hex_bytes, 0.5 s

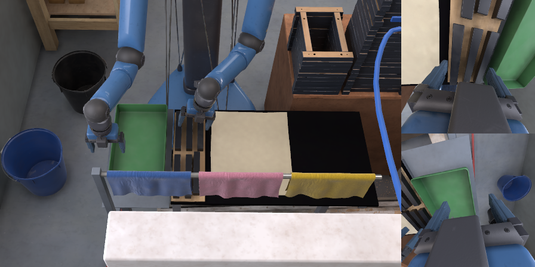R -302 1399 811, 0 100 0, -100 0 0, 94. L -8 1475 962, -22 97 0, -97 -22 1, 94. Base. Camera 1542, 1 85 53, 100 -1 0

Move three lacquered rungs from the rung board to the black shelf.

8008008008008008000007FD7C4951800800800000800800800
